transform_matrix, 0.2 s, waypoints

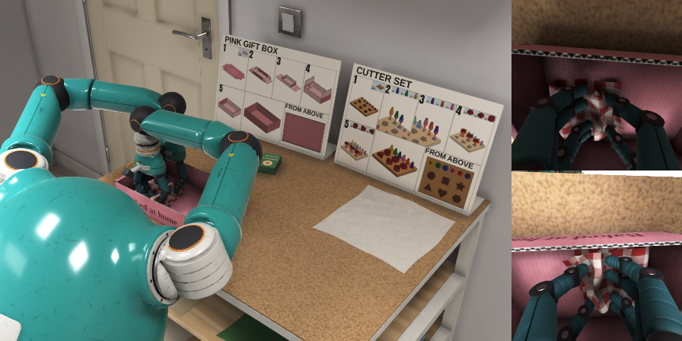R 423 186 24, 3 1 -100, 4 100 2, 23, tips 0 -21 145, 12 20 146, -12 20 146. L 493 190 24, -10 3 -99, -4 -100 -2, 23, tips 0 21 145, 12 -20 146, -12 -20 146. Base. Camera -478 -737 897, 71 47 -53, 56 -83 0
right matrix: -0.999 0.043 0.027 0.423 0.043 0.999 0.014 0.186 -0.026 0.015 -1.000 0.024; gripper: 0.023; thumb: 0.000 -0.021 0.145; index: 0.012 0.020 0.146; middle: -0.012 0.020 0.146
left matrix: 0.994 -0.040 -0.104 0.493 -0.037 -0.999 0.028 0.190 -0.105 -0.024 -0.994 0.024; gripper: 0.023; thumb: 0.000 0.021 0.145; index: 0.012 -0.020 0.146; middle: -0.012 -0.020 0.146
base: 0.000 0.000 0.000

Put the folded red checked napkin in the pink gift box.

right matrix: -0.999 0.043 0.026 0.423 0.043 0.999 0.014 0.184 -0.026 0.015 -1.000 0.024; gripper: 0.031; thumb: 0.000 -0.026 0.145; index: 0.012 0.024 0.146; middle: -0.012 0.025 0.146
left matrix: 0.993 -0.039 -0.111 0.492 -0.036 -0.999 0.032 0.188 -0.112 -0.027 -0.993 0.024; gripper: 0.031; thumb: 0.000 0.026 0.145; index: 0.012 -0.025 0.146; middle: -0.012 -0.025 0.146
base: 0.000 0.000 -0.001
